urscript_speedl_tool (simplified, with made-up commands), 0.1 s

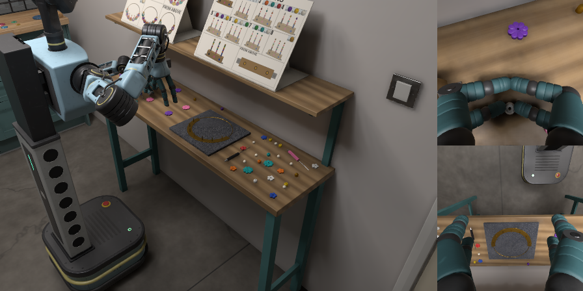R -207 635 1200, -1 100 0, -67 0 74, 112, tips 19 -66 131, 19 66 131, -19 66 131, -19 -66 131. L -314 896 1728, 62 75 23, 35 0 -94, 0, tips 19 6 108, 19 -6 107, -19 -13 108, -19 12 108. Base. Camera 1706, 0 58 81, 100 -1 0

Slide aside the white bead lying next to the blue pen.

right: speedl(in_tool([0.000, 0.000, 0.000, 0.00, 0.00, 0.00]), a=5)
right: rq_move(0)
right: set_thumb([0.000, 0.000, 0.000])
right: set_index([0.000, 0.000, 0.000])
right: set_middle([0.000, 0.000, 0.000])
right: set_ring([0.000, 0.000, 0.000])
left: speedl(in_tool([-0.003, 0.000, 0.004, -0.05, -0.01, 0.07]), a=5)
left: rq_move(255)
left: set_thumb([0.000, 0.015, 0.002])
left: set_index([0.000, -0.019, 0.009])
left: set_middle([0.000, -0.010, -0.002])
left: set_ring([0.000, 0.010, -0.001])
set_base([0.000, 0.000, 0.00])
